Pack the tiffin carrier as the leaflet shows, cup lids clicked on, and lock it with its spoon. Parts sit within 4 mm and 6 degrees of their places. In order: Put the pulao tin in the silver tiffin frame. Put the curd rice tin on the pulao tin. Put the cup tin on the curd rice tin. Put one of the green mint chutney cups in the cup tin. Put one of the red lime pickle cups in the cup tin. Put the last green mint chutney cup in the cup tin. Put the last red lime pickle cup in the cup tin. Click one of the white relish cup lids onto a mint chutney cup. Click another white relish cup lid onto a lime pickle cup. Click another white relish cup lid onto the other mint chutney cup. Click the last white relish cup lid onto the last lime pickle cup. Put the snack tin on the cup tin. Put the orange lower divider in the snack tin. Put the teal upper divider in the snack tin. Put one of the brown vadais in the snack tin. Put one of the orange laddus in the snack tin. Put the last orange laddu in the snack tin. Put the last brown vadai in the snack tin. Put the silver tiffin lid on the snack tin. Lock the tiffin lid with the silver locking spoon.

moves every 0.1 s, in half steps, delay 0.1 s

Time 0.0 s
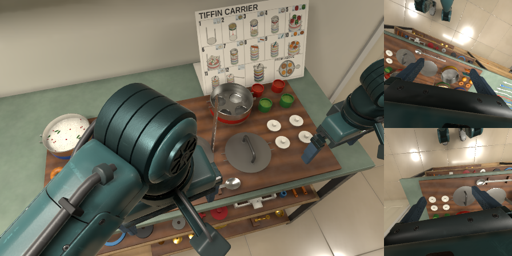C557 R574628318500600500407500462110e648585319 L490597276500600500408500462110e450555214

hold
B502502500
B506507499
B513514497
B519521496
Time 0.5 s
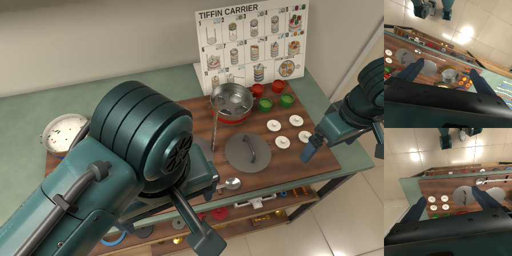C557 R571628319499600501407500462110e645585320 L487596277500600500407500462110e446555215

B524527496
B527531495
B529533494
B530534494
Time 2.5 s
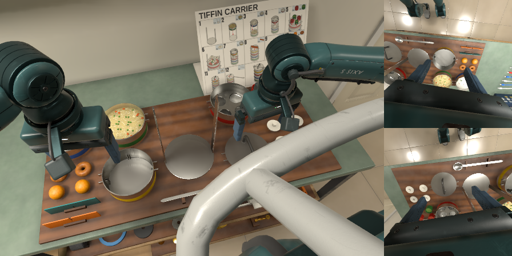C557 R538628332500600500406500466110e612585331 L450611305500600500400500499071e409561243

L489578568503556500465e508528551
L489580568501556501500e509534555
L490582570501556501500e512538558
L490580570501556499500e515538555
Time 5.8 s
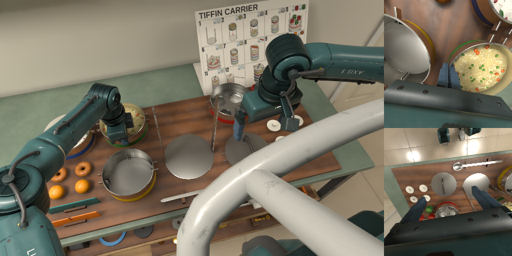C557 R538628332500600500406500466110e612585331 L442674352500600500476500597003e428598281

L503482500e499482499
L506458500
L517426502
L530404503
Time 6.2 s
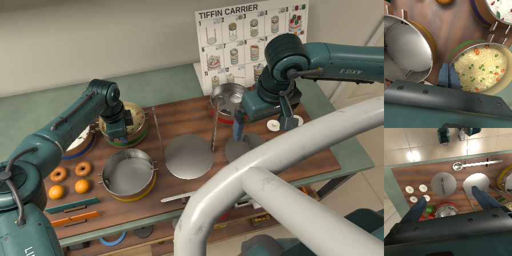C557 R538628333500600500406500466110e612585331 L444667352500600498476502597003e428593281

L540396501504502501500
L545398501e507442498
L551402501e514444502
L555404499e517450502
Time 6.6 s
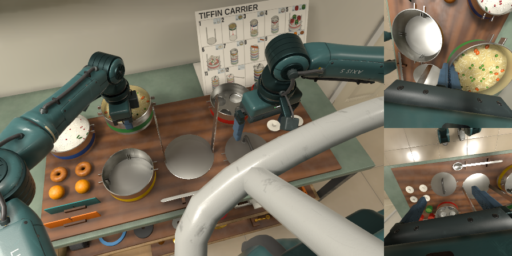C557 R538628333500600500406500466110e612585331 L454646352500600499477501597003e430582281

L558410499e521454503
L561410499e527454506
L566414496503502500500e531456507
L571416494e534456504
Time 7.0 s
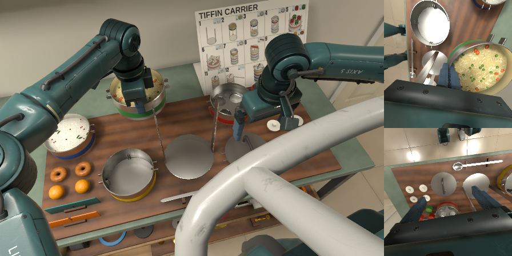C557 R538628332500600500406500466110e612585331 L467627351500600499478501597003e436573283

L573418491e538458506
L572420487e535460503
L570424477e531460499
L566428463e522456491
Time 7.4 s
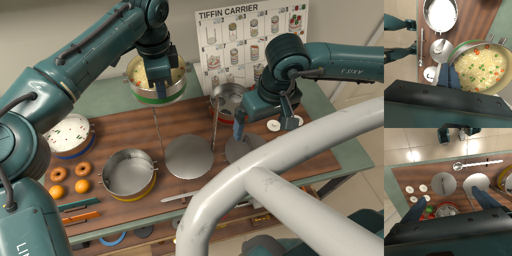C557 R538628333500600500406500466110e612585331 L482611348500600499478501597003e444564284

L562438445e508456480
L552450431503498500500e493460475
L540470428e482472472
L529486434e479480475
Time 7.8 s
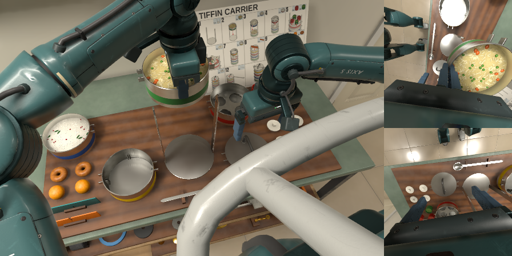C557 R538628332500600500406500466110e612585331 L494601334500600499477501597003e444556280

L519498450e482486481
L513500468
L505500486
L501498496
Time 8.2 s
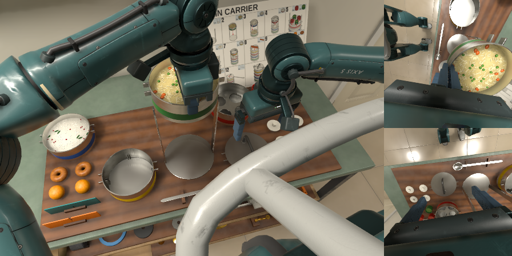C557 R538628332500600500406500466110e612585331 L497601327501600499477501597003e442555277

hold
L500496500504500501500
hold
hold
L500496500504500501500
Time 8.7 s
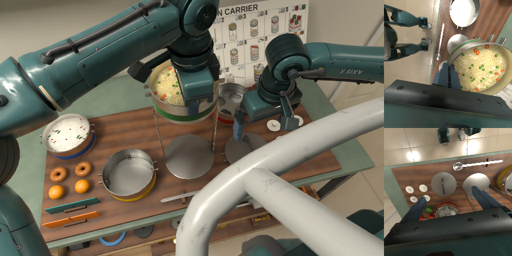C557 R538628332500600500406500466110e612585331 L497601327500600499477501597003e441555277

hold
hold
hold
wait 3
L501504501504500501500
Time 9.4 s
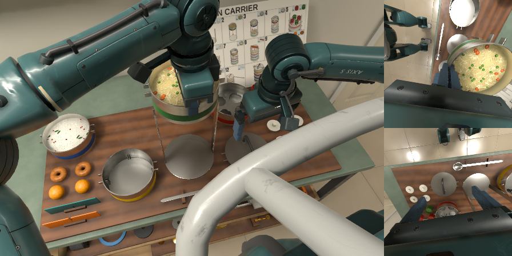C557 R538628332500600500406500466110e612585331 L497601327500600500477500597003e441555277

L501514501506500500500
L501522501
L499524501
L500536500
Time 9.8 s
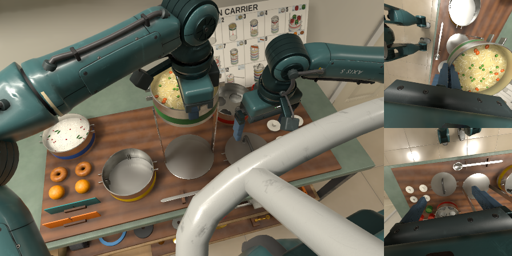C557 R538628332500600500406500466110e612585331 L497606327501600501477499597003e440557278

L500546500
L500554500e493518507
L500558500e495518509
L501568499e496522510
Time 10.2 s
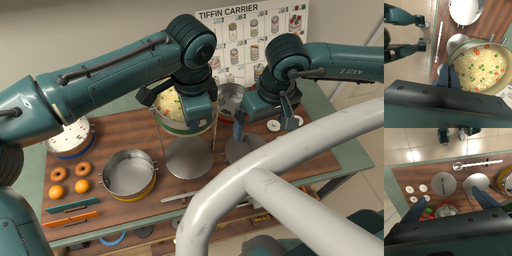C557 R538628332500600500406500466110e612585331 L498618327500600501477499597003e439561280

L501576499e495530512
L500584500e495536514
L500588500e499538516
L501590499e502538515
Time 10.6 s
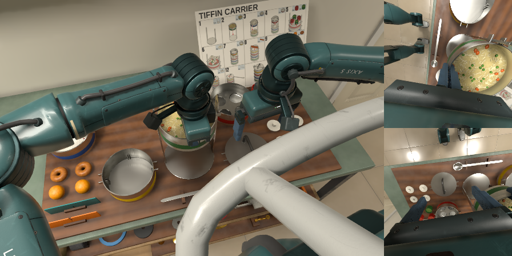C557 R538628332500600500406500466110e612585331 L498637327500600501477499597003e438569283

L501590499e504542517
L500590500e506540517
L501590499503500500500e509542517
L501582499e511542515
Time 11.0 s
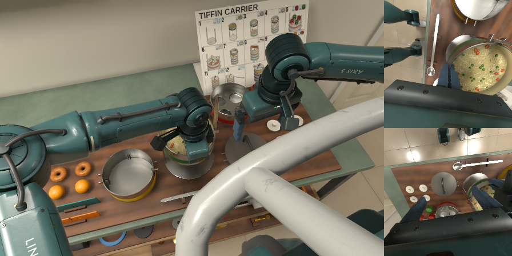C557 R538628332500600500406500466110e612585331 L498658327500600501477499597003e439579286

L501570499e506540511
L501552499e506530508
L501534499e506518505
L501522499e509510505
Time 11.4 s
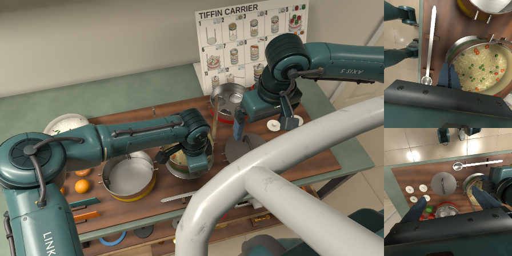C557 R538628333500600500406500466110e612585331 L498671327500600502476499597003e440586288

L500514497e503508503
L500504497e501502501
Le501498501
hold
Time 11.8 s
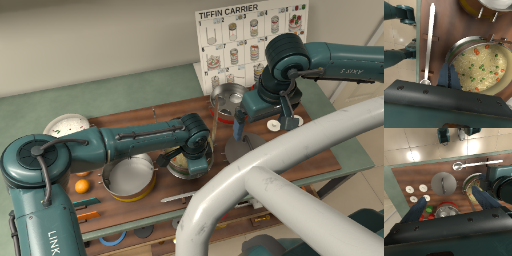C557 R538628332500600500406500466110e612585331 L498673327500600502476498597003e440588289

hold
L500496500503500500500
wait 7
L500496500503500500515
L500500500500500500500
hold
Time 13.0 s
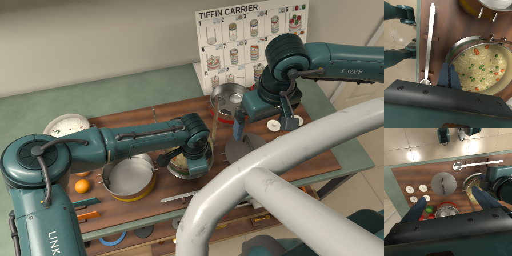C557 R538628332500600500406500466110e612585331 L498673327500600502477498597012e440587288

hold
hold
L499486499
L499462499
